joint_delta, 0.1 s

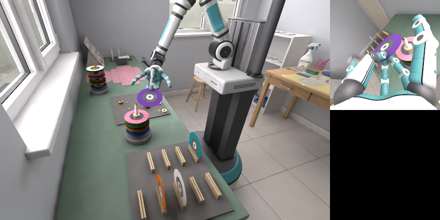R joints 10 22 133 94 65 27, 532 147 254, 40 85 -35, -15 -32 -94, 0, tips 0 -5 146, 89 -29 145, 6 7 147, -6 8 147, -89 -28 145. Torso joints 650. Base. Camera 720 864 606, -29 -79 -54, -94 33 2

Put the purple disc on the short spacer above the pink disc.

R501511487500505504500t500513492i500500500m491490492r509491493l500500500 B500500500
